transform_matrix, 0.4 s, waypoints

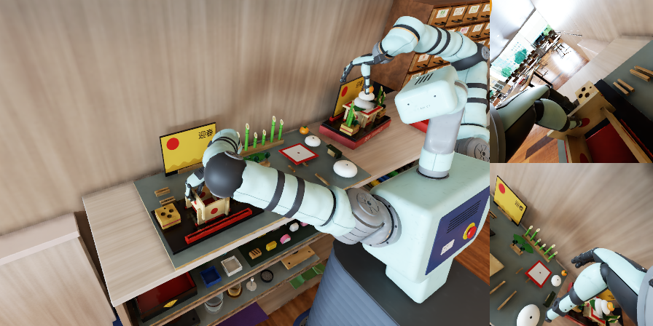R 430 -88 1209, 0 0 -100, 100 0 0, 81, tips 13 -10 103, 18 89 104, 3 90 105. L 498 448 914, 5 6 -100, 13 -99 -6, 2, tips 12 -32 105, 20 -45 106, 5 -47 105. Base. Camera -137 696 1584, 65 -44 -62, -53 -85 5
right matrix: -0.002 1.000 -0.001 0.430 1.000 0.002 -0.001 -0.088 -0.001 -0.001 -1.000 1.209; gripper: 0.081; thumb: 0.013 -0.010 0.103; index: 0.018 0.089 0.104; middle: 0.003 0.090 0.105
left matrix: 0.991 0.129 0.045 0.498 0.126 -0.990 0.063 0.448 0.053 -0.057 -0.997 0.914; gripper: 0.002; thumb: 0.012 -0.032 0.105; index: 0.020 -0.045 0.106; middle: 0.005 -0.047 0.105
base: 0.000 0.000 0.000

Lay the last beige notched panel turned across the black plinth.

right matrix: -0.002 1.000 -0.001 0.431 1.000 0.002 -0.001 -0.088 -0.001 -0.001 -1.000 1.209
left matrix: 0.992 0.128 0.018 0.499 0.126 -0.990 0.061 0.448 0.026 -0.058 -0.998 0.905; gripper: 0.000; thumb: 0.015 -0.043 0.102; index: 0.019 -0.039 0.104; middle: 0.004 -0.042 0.102
